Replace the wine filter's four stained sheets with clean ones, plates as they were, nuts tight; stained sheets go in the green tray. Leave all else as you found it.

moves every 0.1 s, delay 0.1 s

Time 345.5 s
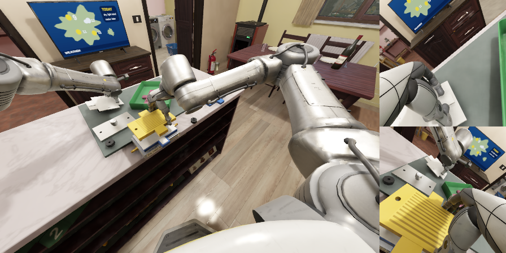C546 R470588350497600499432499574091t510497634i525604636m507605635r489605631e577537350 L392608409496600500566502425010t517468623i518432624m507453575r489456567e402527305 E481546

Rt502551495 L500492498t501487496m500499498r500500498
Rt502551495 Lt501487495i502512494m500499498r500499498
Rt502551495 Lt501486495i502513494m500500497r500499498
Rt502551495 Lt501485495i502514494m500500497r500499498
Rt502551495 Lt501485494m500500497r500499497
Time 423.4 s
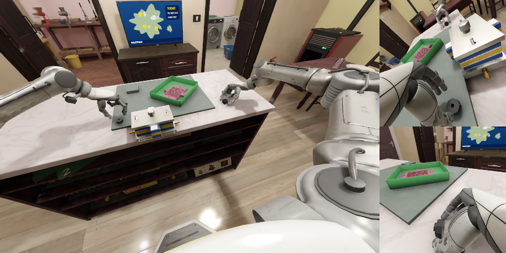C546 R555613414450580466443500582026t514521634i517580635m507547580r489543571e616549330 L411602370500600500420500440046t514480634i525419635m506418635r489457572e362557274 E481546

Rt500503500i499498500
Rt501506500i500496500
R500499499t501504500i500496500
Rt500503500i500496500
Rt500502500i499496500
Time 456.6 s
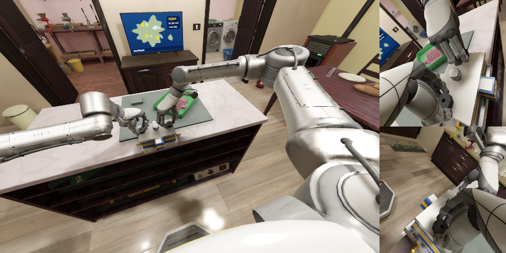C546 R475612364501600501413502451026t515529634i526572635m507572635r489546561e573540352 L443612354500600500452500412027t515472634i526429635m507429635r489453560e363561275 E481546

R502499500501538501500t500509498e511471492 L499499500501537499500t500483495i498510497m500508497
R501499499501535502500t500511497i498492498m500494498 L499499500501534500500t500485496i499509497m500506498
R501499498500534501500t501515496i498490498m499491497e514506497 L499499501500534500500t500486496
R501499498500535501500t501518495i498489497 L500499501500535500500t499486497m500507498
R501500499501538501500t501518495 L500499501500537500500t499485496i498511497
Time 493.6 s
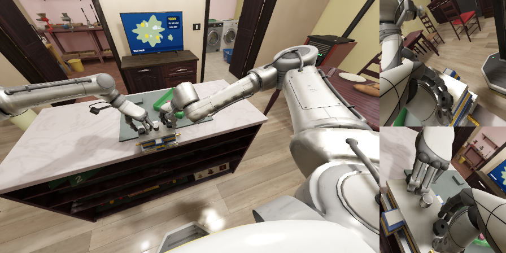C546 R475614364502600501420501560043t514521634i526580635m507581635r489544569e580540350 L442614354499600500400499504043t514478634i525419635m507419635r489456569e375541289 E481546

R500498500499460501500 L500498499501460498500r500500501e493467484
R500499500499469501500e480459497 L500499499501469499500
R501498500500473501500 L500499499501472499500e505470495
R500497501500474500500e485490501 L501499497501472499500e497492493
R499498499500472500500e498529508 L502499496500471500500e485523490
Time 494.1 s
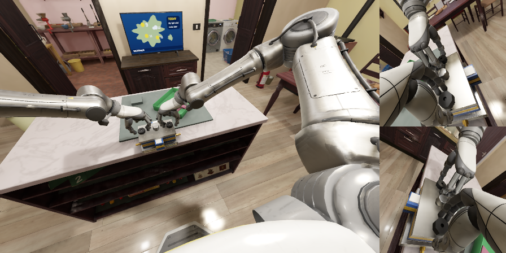C546 R476613365500600501400500499043t514521634i526580635m507581635r489544571e576521347 L442613354500600500419500441043t514479634i525419635m507419635r489456571e371523280 E481546

R500500497499469499500e503548511 L502500498500470500500e484536492
R501500498499467499500 L501500500501467500500
R501500498500460499500 L501500500501460500500
R501499498500451499500 L501499499501451499500
R500499497499446499500e454527510 L500499499501446499500e515522522
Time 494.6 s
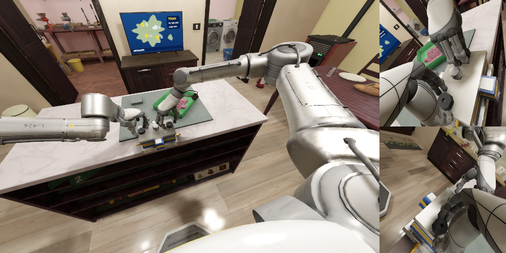C546 R475613365500600502420501441042t514521634i526580635m507580635r489544571e574537351 L442613354500600500470500405043t514479634i525419635m507419635r489456571e365537277 E481546

R500499498499445499500 L500499499501444500500
R501500499500446498500e443513504 L501499499500445501500e534507538
R502501499500448498500t500502500m500499500e444504501 L502499499499447501500t500499500i500501500m500501500
R501499499500466498500t501505500i499496500m500496500 L502499499499466502500t501496500i500505500m500505500
Rt501505500i499492500m500495500 L501499498i500508500
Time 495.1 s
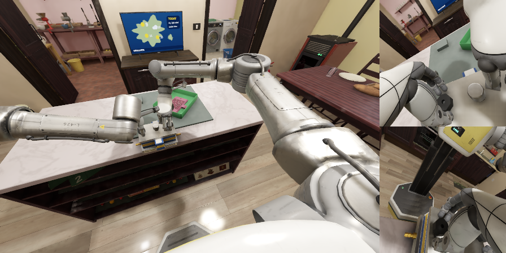C546 R475613364498600500501500400041t514522634i526580635m507580635r489544571e550546354 L443613354502600501561500421042t514478634i525420635m507420635r489456571e378544291 E481546

R502499498501500498500t501505500i500496500m500495500 L500499498500500501500t501496500i500505500m500505500
Rt501504500i500496500m500495500 Lt500501500i500505500m500505500
Rt500501500i500497500m500496500 Lt500497500i500501500m500501500
Rt501509498m499497499r500500499 Lt501483496i499507498m500506497r500500498
R501500499500501500500t502521494i499492498m499493497r500500497 Lt503467489i498514495m500513494r500500497
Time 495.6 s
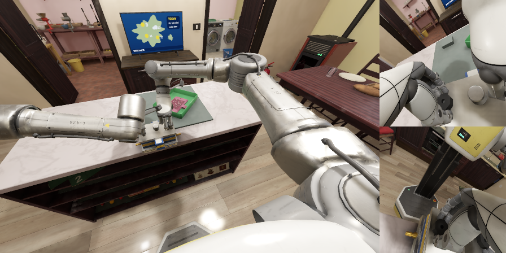C546 R475613364500600501504501400029t515527634i525572635m507573635r489544571e547545354 L442613354501600501563500422033t514476634i525428635m507427635r489456571e380545294 E481546

Rt502520494 Lt505458483i498518494m499517493r500500497
Rt502524492i499490497m500491496r500500497 L500498500t504461484r500500497
Rt504535486i498484495m500485494r500500497 L500498500500501500500t504459483i498517494r500500497
R501499498500503500500t504538484i498482494m499484493r500500497 L500498500500503500500t504461483r500500497
R501499498500510500500t504540483i497480493m499482493r500500497 L499498500500510500500t503464486i498514495m500513495r500499497
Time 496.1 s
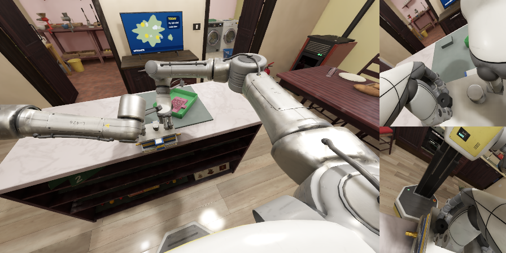C546 R475613364500600501503501400025t515530634i526571635m507571634r489544566e547545354 L443613354501600501562500422026t515472634i526431634m506430634r489456566e380545294 E481546

R501499498500517500500t504538484i497481493m499483493r500501497e512497500 L500498500500517501500t503469489i498512496m500510496r500499497
R501499498500522500500t503534486i497483494m500485494r500501497 L500498500501522501500t502472490i498511496m500509496r500499497
R502499499500523500500t503531488i497486495m500487495r500501497 L500499500501523500500t502475492i499510497m501507497
R501499499500516500500t502528490i497488496m499489496r500501498 L500498500500516500500t501476493m501506498r500499498
Rt502526491i498489497m499489496 Lt501477493
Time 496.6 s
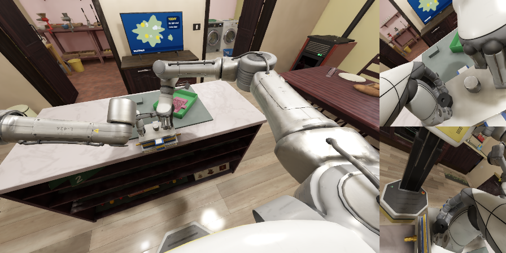C546 R475614364501600501473501404025t515529634i526570635m508572635r489545561e554544354 L443614354500600501536501407025t515472633i525429634m506431634r489455561e375545289 E481546

R501499499500503501500t502525492i498490497m499489496r500501499 Lt501477493r500499499
Rt502524493m499490497 Lt501477493
Rt502523493 Lt501475492i499512496m500507497
Rt502527492i497489497m499488496 Lt502470489i499515495m500510496
R500499499500502500500t504536486i497484495m499484493 L500498500500503500500t503462484i498519493m500514494
R500499499500504500500t504538484i497483494m499483492 L500498500500505500500t503461483i498520493m501514493
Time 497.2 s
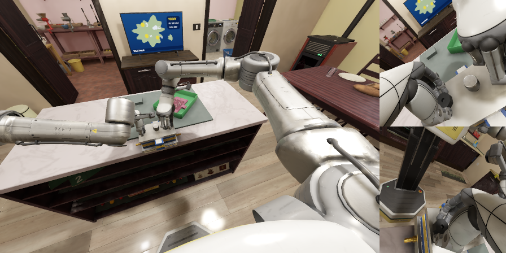C546 R475613364500600501470501405026t515529634i526570635m508572635r489546560e556544354 L443614354500600500534500406025t515471633i525430634m505431634r489454560e374544288 E481546

R500500499500509500500t504537485m498483493 L500498500501509500500t504457481i498524492m501518492
R501499498500514500500t504537485 L500498500501514500500t504457481
R500499498500517500500t504536485e512496499 L500498501500518500500t503458482i498523492m500517493e490496489
R500499499500517500500t504536486i496485495 L501499500500519500500t503461484i497521493m499516494
R500499499500512501500t504535486m499484494 L501499500500514499500t502464486i497518494m499513495
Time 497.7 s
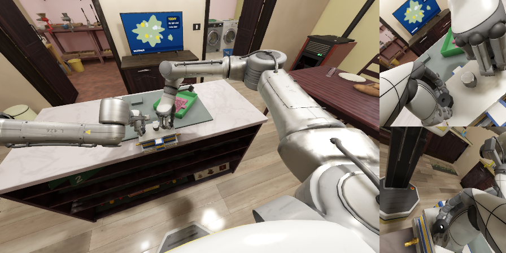C546 R475613364501600501452501412025t515529634i527570635m507572635r489546560e560543354 L442613354500600500516500401024t515472634i526431635m507432634r489454560e371544285 E481546

R500499499500506501500t503534487 L500499500500508499500t502467488i498517494m500512495
Rt503533487i497486495m499485494 Lt501471490i499516495m501510496
Rt503533487 L500499500t500472491i499515495m501509496
R500499499500503500500t503532488 L500499500500503500500t500474492m501508497
R500499499500511500500t503532488 L500499500500511500500t500474492i499514496
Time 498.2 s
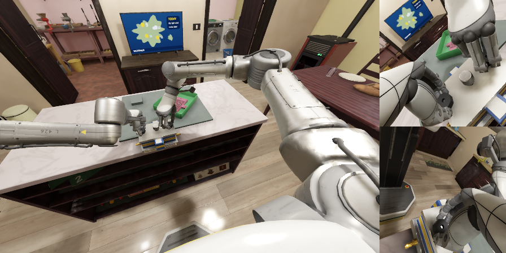C546 R475613364500600501447501415025t515529634i526570635m507572635r489546560e563542354 L442613354501600501509501400025t515472634i524430635m506432634r489454560e369543283 E481546

R500499499500520500500t503532488i497486496 L500499500500520500500t500473491i499514495
R500499500500525500500t503532488e517491497 L500499500500526500500t500473491e493492489
R500499500500524501500t503532488 L500499500500526500500t500472491i499515495m500509496
R500499500500517501500t503531488m499486494 L500499500501518500500t500469489i499517494m500511495
Rt503531489i497487496m499486495 L500499500501509500500t501468488i499518494
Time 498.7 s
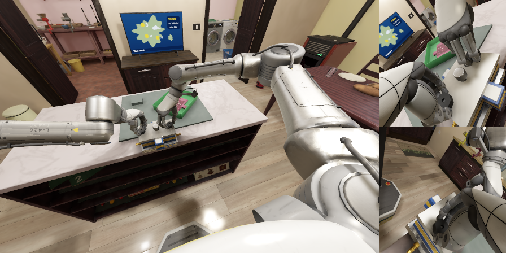C546 R475613364500600501423501437025t515529634i526570635m507572635r489546560e570539352 L442613354500600500477500403025t515472634i524430635m506432634r489454560e366541279 E481546

Rt502530490 Lt500467488
Rt502529490 Lt500467488m501511495
R500500500500503500500t502528490i497488496m499486495 L500499500500504500500t500467488
R500500500500511500500t502528490m499487495 L500499500500512500500t500468489
R500500500500520500500t502528490e510487496 L501499500500521500500t500469489
R500499500501525500500t502529490m499486495 L501499500500527500500t499469489m501510496
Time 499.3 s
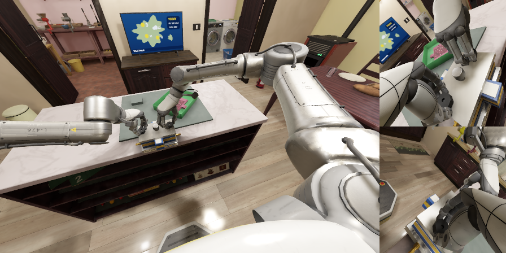C546 R475613364500600500418501443025t515529634i526570635m508572635r489546560e572537352 L442613354501600501471501404025t515472634i525430635m505432634r489454560e365540278 E481546

R500500501501525500500t502529489m499486494 L500499500500527500500t499470489i499517494
R500500501500517501500t502530489i497488496 L500499500500519500500t499470490
R500499502500509501500t502530489m498485494 Lt499471490
Rt503530489i497488496 Lt499471490
Rt503530489 Lt498471490m501510496
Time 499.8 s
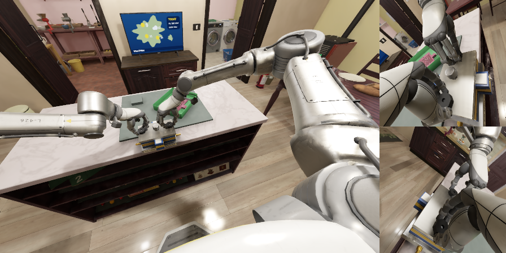C546 R475613364500600500405500469024t515530634i527569635m509573635r489546560e576531350 L442613354501600500444501417025t515471634i525429635m506432634r489454560e365534277 E481546

Rt502525492i497490497m498487496 Lt498477493i499514496m501508497
R500499501501502500500t501510498i499496499m499495499 Lt499491498i500506499m500503499
Rt500499500i500501500m500500499 L501499499500503500500t500501500i500499500m500499500
R500500501500501500500m500501500
Ri499502500 L501499499500502500500m500499500
R501499501500500500500t500500499m500501500 L502499499500501500500t500500499i500499500m500498500
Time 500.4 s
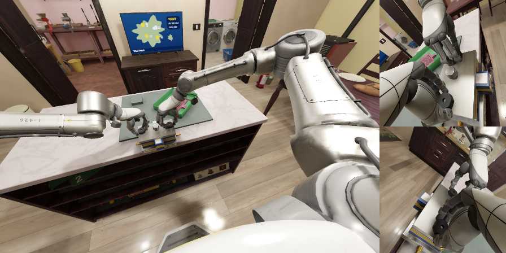C546 R475613364500600500405500469028t515527634i528569635m509574635r489546560e576531350 L442613354501600500443501418028t515473634i525427635m505431634r489454560e365534277 E481546

R501499500t500498500i499504500m500502500 L502499499500500500500t500502500i500498500m500496500
R500500500501499500500t499494500i499508500m499506500r500499503 Lt499505500i500494500m501491501r500501503
R500498500t500498500i498506500m499503500r500498505 L501498499500499500500t500502500i500497500r500502505
R501487499t499497500i499507500m499504500r500498506e498493499 L500487498t499503500i501495500m501493500r500502507e502488500
R502472498t499495500i499506500m499505500r500499506e501486497 L499473497t499505500i501493500m501493500r500501506
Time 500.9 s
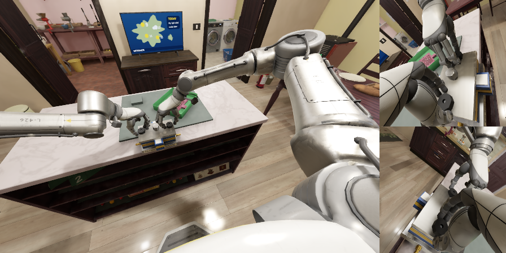C546 R475613364500600501405500468038t514524634i526577635m508579635r489545564e576531349 L443613354501600500444501417038t514477634i525423635m506423635r489456564e365534276 E481546

R511460499t499491500i500508501m499508500r500499505e510483493 L491460494t499508500i501490500m501491500r500501505
R521455501t498490500i500509501m499510500r500500504e519484490 L482454489t498509500i500490500m500490500
R532455504t498490500i500510500m499511500r500500502e527486487 L472455486t498510500i500490500m500490500r500500502
R538460505t499493500i500507500m500507500r500500501e530489485 L466460483
R536467506m500502500e526492486 L467468484i500497500
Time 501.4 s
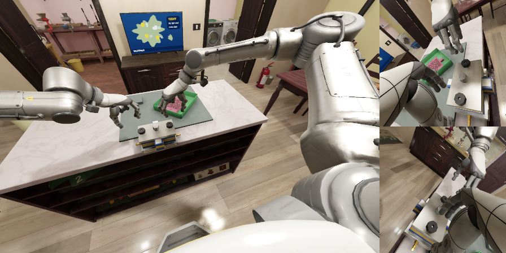C546 R485592365499600502405500468064t512511634i526591636m507593635r489544571e585521344 L434592350501600501444501417066t512490634i526408636m507408635r489457571e363518266 E481546

R529474505t500498500e519494489 L474475487
R517485503 L485485492
R507495501 L494494497
hold
hold
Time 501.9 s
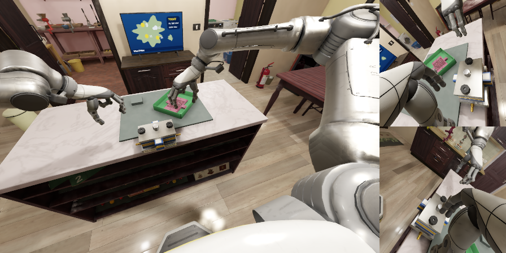C546 R495583368500600501405500468069t512508634i526593636m507594635r489544571e595518339 L424583346501600501444501417069t512492634i526406635m507407635r489456571e360511254 E481546

hold
hold
L500499498
R500499498 L500499498
R500499498
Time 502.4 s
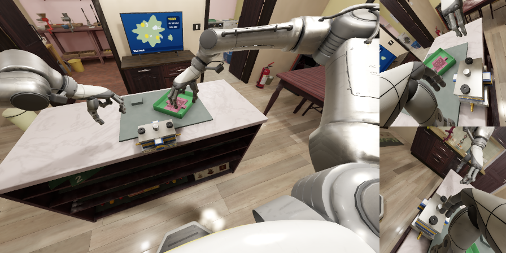C546 R495583367500600501405500468069t512508634i526593636m507594635r489544571e595518339 L424583346501600500444501417069t512492634i526406635m507407635r489456571e360511254 E481546

hold
hold
hold
hold
hold
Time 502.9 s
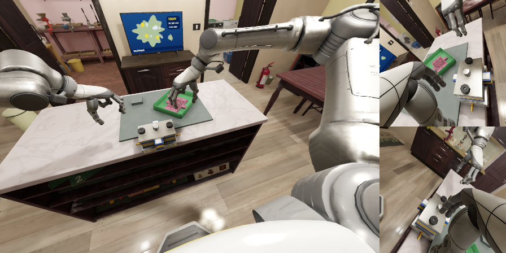C546 R495583367500600501405500468069t512508634i526593636m507594635r489544571e595518339 L424583346501600500444501417069t512492634i526406635m507407635r489456571e360511254 E481546

hold
hold
hold
hold
hold
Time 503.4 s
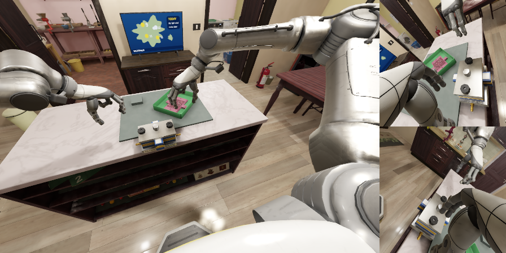C546 R495583367500600501405500468069t512508634i526593636m507594635r489544571e595518339 L424583346501600500444501417069t512492634i526406635m507407635r489456571e360511254 E481546

done
